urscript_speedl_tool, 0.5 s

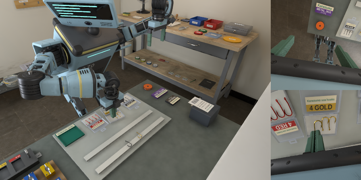R -99 642 689, 1 100 1, 72 -1 70, 1. L 128 370 1025, 0 100 0, -69 0 -72, 110. Base. Camera 687, 1 57 82, 100 -2 0

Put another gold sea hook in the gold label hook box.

speedl(in_tool([0.005, -0.002, 0.031, 0.01, 0.00, 0.00]), a=5) # right
rq_move(255) # right
speedl(in_tool([0.000, 0.000, 0.000, 0.00, 0.00, 0.00]), a=5) # left
rq_move(0) # left
set_base([0.000, 0.000, 0.000])
